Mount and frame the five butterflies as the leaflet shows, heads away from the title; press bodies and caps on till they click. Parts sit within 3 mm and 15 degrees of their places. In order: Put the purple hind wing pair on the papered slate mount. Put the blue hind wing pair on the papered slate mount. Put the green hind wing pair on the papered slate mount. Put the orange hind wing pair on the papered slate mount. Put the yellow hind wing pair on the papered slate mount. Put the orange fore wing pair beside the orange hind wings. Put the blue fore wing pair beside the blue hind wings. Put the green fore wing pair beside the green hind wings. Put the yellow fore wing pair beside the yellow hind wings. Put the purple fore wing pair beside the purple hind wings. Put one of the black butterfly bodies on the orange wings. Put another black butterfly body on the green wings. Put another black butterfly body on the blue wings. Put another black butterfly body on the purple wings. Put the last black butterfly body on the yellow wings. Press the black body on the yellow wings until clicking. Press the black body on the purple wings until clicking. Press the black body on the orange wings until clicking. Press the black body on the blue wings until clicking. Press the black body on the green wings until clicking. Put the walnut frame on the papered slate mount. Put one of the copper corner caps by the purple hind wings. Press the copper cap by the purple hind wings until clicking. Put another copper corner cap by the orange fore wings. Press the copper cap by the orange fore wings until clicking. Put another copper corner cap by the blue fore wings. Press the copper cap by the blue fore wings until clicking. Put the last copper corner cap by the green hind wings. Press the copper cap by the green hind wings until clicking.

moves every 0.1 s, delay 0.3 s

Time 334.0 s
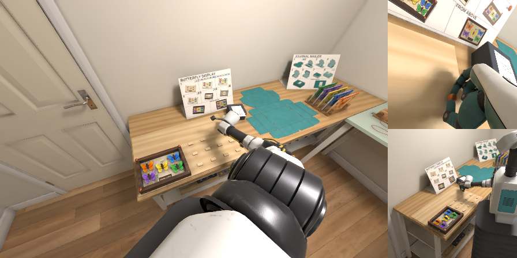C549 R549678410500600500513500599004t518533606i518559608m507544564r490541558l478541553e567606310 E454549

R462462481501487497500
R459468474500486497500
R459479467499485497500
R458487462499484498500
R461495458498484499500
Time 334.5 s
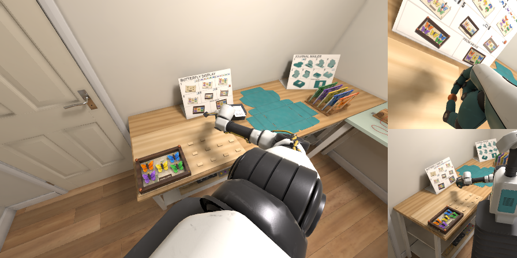C549 R535660404505600504495496600004t518533606i518559608m507545564r490541558l478541552e576596311 E454549

R463500455498485500500
R466503453498485500500
R468504452498485500500
R471505451498485501500
R472506449498484501500
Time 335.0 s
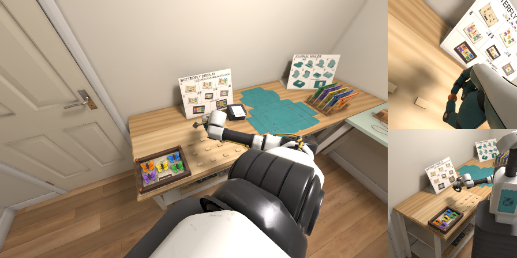C549 R515656384507600504468498595004t518533606i518559608m507545564r490541558l478541552e580595308 E454549

R475507448498484501500
R477507448499485501500
R479508448499485502500
R481510447498485502500
R483513447498486502500
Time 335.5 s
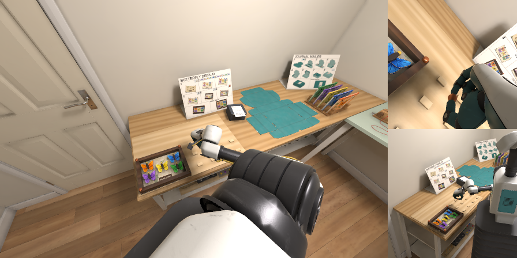C549 R501660358505600503444500583004t518533606i518559608m507545564r490541558l478541552e579608292 E454549

R485515450498487502500
R488515458498489501500
R491513469498492501500
R495508484
R497503495499498500500
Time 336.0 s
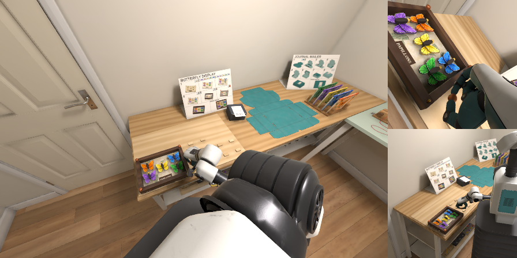C549 R493666332501600502425500566004t518533606i518559608m507545564r490541558l478541552e570620265 E454549

hold
hold
hold
hold
hold
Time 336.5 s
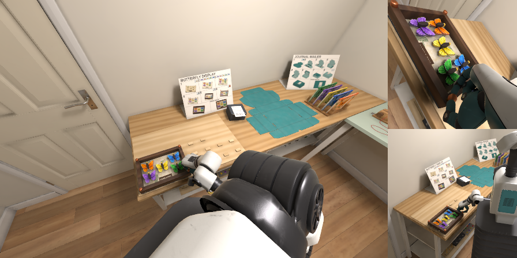C549 R491670326501600500421500562004t518533606i518559608m507545564r490541558l478541552e566622255 E454549

R498500500
hold
Ri501495497r500501499
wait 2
R498501500
R498503500
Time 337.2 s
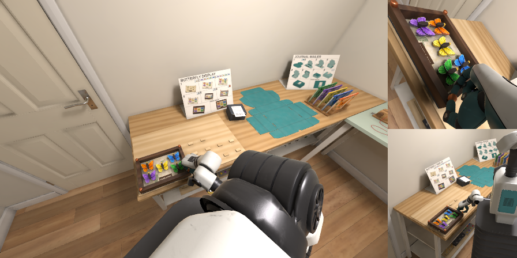C549 R491670326501600500421500562004t518533606i519559608m507545564r490542558l478541552e566622255 E454549

R498503500
R499502500
R499502500
R499503500
R498503499
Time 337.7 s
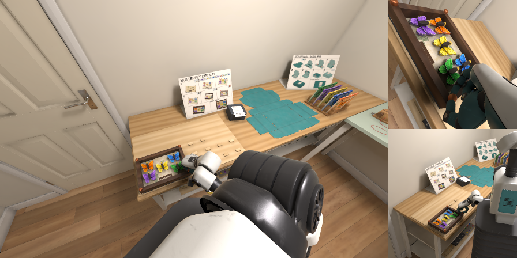C549 R491671326501600500421500562004t518533606i519559608m507545564r490542557l478541552e565623255 E454549

R498502500t500501499
hold
hold
hold
Rt500501500i500498499
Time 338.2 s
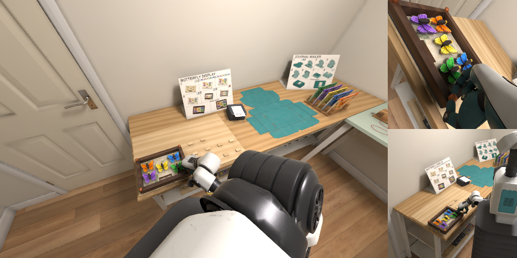C549 R491673326501600500421500562004t518533606i519559608m507545564r490542557l478541552e564623254 E454549

Rt500501500i500500501
Rt500498500i500502500
Rt500495501i500504500
Rt499492499i499509499m500499503r500500502l500500502
Rm500499506l500500503
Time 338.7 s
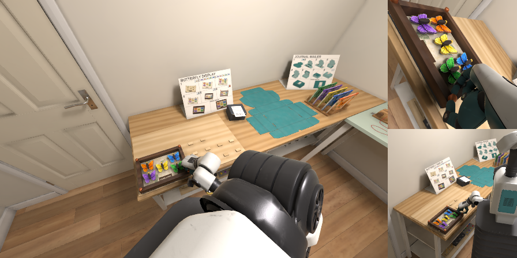C549 R491673326501600500421500562005t518532607i518560609m507545564r490542557l478541552e564623254 E454549

Rt500497499m500500506r500498506l500499503
R499499499m500500506l500500503
Rm500500505r500499504
Rt500501500r500500502l500500502
Rr500500502
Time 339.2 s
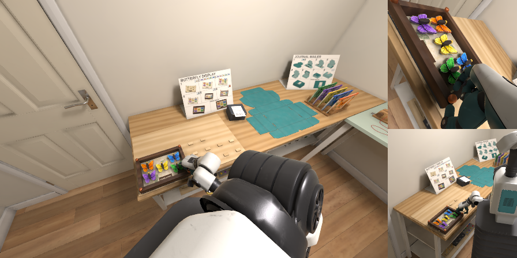C549 R491673326501600500421500562017t517524606i518569608m507544570r490541562l478540555e564623254 E454549

Rr500500502
Rl501500501
R499498500t500505500i500495500l501499502
R499492500
R499486500i500495500
R499488500i500495500
R499495500500500500500t500501500i501495500
